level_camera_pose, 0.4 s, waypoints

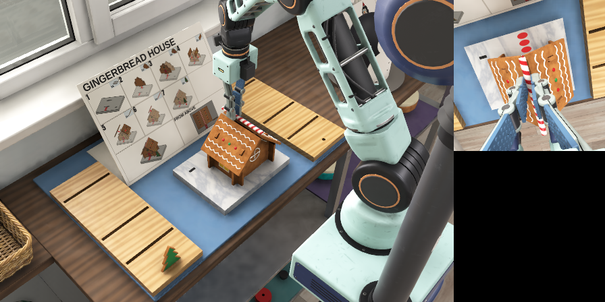R 22 853 994, -1 100 0, 70 0 71, 8. Base. Camera 1052, 0 71 70, 100 0 0
R505713498499600500570500571008 B500500500

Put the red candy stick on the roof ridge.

R505715498499600500570500571000
